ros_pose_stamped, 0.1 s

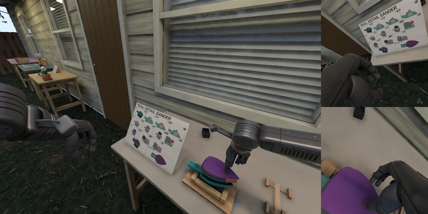R 456 -293 142, -20 16 -97, 75 -61 -26, 35, tips 15 22 125, 24 72 125, 6 72 125, -10 40 66, -21 39 59. L 372 222 323, 0 0 -100, -98 18 0, 19, tips 15 -30 124, 24 -63 125, 7 -64 125, -10 -41 66, -21 -39 60. Base. Camera 104 -1 613, 89 -1 -46, -1 -100 0
right_pose: {position: {x: 0.4565, y: -0.2926, z: 0.1419}, orientation: {x: -0.896, y: -0.425, z: 0.057, w: 0.118}}
right_gripper: {position: 0.0353}
right_thumb: {thumb_x: 0.0150, thumb_y: 0.0219, thumb_z: 0.1245}
right_index: {index_x: 0.0239, index_y: 0.0720, index_z: 0.1255}
right_middle: {middle_x: 0.0060, middle_y: 0.0722, middle_z: 0.1252}
right_ring: {ring_x: -0.0102, ring_y: 0.0403, ring_z: 0.0660}
right_little: {little_x: -0.0213, little_y: 0.0394, little_z: 0.0595}
left_pose: {position: {x: 0.3718, y: 0.2216, z: 0.3235}, orientation: {x: -0.642, y: 0.767, z: 0.000, w: 0.002}}
left_gripper: {position: 0.0189}
left_thumb: {thumb_x: 0.0152, thumb_y: -0.0296, thumb_z: 0.1243}
left_index: {index_x: 0.0239, index_y: -0.0632, index_z: 0.1249}
left_middle: {middle_x: 0.0066, middle_y: -0.0639, middle_z: 0.1248}
left_ring: {ring_x: -0.0102, ring_y: -0.0407, ring_z: 0.0663}
left_little: {little_x: -0.0214, little_y: -0.0392, little_z: 0.0596}
base: {forward: 0.0000, left: 0.0000, turn_left: 0.000}

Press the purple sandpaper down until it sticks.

right_pose: {position: {x: 0.4540, y: -0.2885, z: 0.1420}, orientation: {x: -0.896, y: -0.425, z: 0.057, w: 0.119}}
right_gripper: {position: 0.0356}
right_thumb: {thumb_x: 0.0151, thumb_y: 0.0215, thumb_z: 0.1248}
right_middle: {middle_x: 0.0060, middle_y: 0.0727, middle_z: 0.1254}
right_ring: {ring_x: -0.0104, ring_y: 0.0402, ring_z: 0.0655}
right_little: {little_x: -0.0217, little_y: 0.0393, little_z: 0.0589}
left_pose: {position: {x: 0.3717, y: 0.2214, z: 0.3234}, orientation: {x: -0.642, y: 0.767, z: 0.000, w: 0.002}}
left_gripper: {position: 0.0193}
left_thumb: {thumb_x: 0.0153, thumb_y: -0.0294, thumb_z: 0.1244}
left_index: {index_x: 0.0237, index_y: -0.0638, index_z: 0.1255}
left_middle: {middle_x: 0.0066, middle_y: -0.0639, middle_z: 0.1247}
left_ring: {ring_x: -0.0103, ring_y: -0.0409, ring_z: 0.0663}
left_little: {little_x: -0.0208, little_y: -0.0388, little_z: 0.0593}
base: {forward: 0.0001, left: 0.0000, turn_left: 0.000}
